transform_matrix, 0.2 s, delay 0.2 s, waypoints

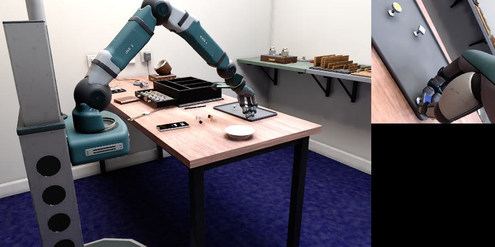R 695 50 28, 10 -20 -98, 94 35 2, 9, tips 15 32 125, 21 58 126, 4 54 125. Base. Camera -80 -1011 419, 39 87 -31, 91 -42 -3
matrix: -0.333 0.938 0.095 0.695 0.917 0.346 -0.200 0.050 -0.221 0.021 -0.975 0.028; gripper: 0.009; thumb: 0.015 0.032 0.125; index: 0.021 0.058 0.126; middle: 0.004 0.054 0.125
base: 0.000 0.000 0.000

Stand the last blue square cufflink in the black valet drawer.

matrix: -0.333 0.938 0.097 0.694 0.917 0.346 -0.199 0.050 -0.220 0.023 -0.975 0.030; gripper: 0.000; thumb: 0.016 0.036 0.124; index: 0.021 0.056 0.125; middle: 0.004 0.053 0.125
